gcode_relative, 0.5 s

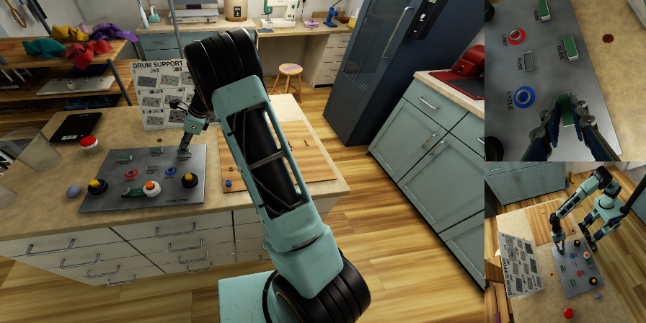R 592 275 65, 3 47 -88, 100 -7 0, 19. Base. Camera -2 123 611, 66 -10 -74, -15 -99 0

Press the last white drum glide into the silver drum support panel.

G91 G1 X1.1 Y-0.1 Z-7.3 A0.0 B0.0 C0.0 S10.0
